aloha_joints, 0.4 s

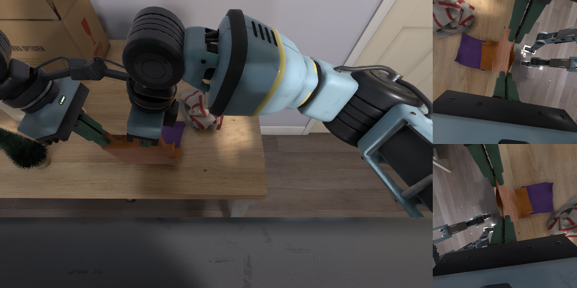R joints 97 0 -74 97 76 -88 2, 394 141 983, -1 34 -94, 100 -1 -1, 3. L joints 97 66 -72 126 98 -80 -32, 397 227 982, 0 -35 -94, -100 0 0, 3. Torso joints 440. Base. Head 0 58. Camera 164 0 1337, 53 0 -85, 0 -100 0
[1.700, 1.149, -1.251, 2.192, 1.710, -1.392, -0.554, 0.02, 1.701, 0.006, -1.288, 1.688, 1.321, -1.530, 0.043, 0.03, 0.440, 0.000, 0.000, 0.000, -0.001, 1.018]

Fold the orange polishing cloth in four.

[1.632, 1.188, -1.279, 2.248, 1.690, -1.354, -0.541, 0.00, 1.633, 0.016, -1.325, 1.749, 1.297, -1.508, 0.097, 0.00, 0.440, 0.000, 0.000, 0.000, -0.001, 1.018]
